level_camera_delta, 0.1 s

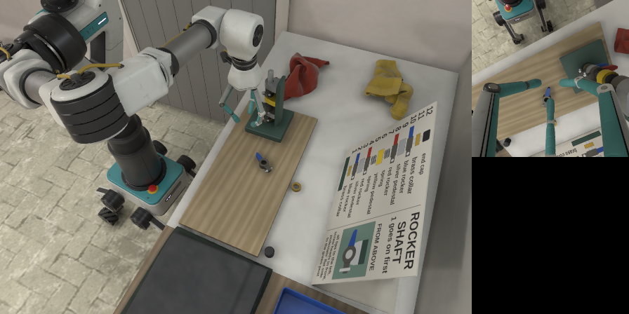R -10 794 665, 0 100 0, 99 0 16, 38, tips 0 -25 200, 22 13 200, -22 13 199. Camera 937, -4 83 56, 100 5 0

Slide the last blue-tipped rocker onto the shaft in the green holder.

R526540455500473500501t500500500i500500500m500500500
